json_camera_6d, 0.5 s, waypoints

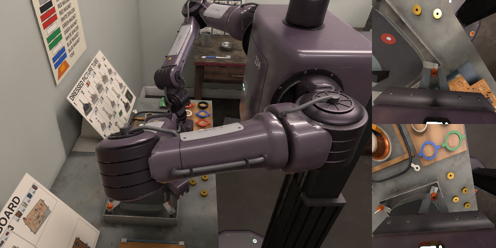R -35 82 1078, -2 79 62, 96 20 -22, 16. L -46 234 882, -2 79 61, 68 46 -57, 17. Base. Camera 834, 2 -79 -61
{"right": {"position": [-0.035, 0.082, 1.078], "rotation": [0.295, -0.585, 0.756, 0.955, 0.197, -0.220], "gripper": 0.016}, "left": {"position": [-0.046, 0.234, 0.882], "rotation": [0.736, -0.405, 0.542, 0.677, 0.460, -0.575], "gripper": 0.017}, "base": [0.000, 0.000, 0.000]}

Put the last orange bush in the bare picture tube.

{"right": {"position": [-0.035, 0.107, 1.097], "rotation": [0.293, -0.583, 0.758, 0.956, 0.197, -0.218], "gripper": 0.011}, "left": {"position": [-0.047, 0.259, 0.902], "rotation": [0.736, -0.406, 0.541, 0.676, 0.466, -0.570], "gripper": 0.011}, "base": [0.000, 0.000, 0.000]}
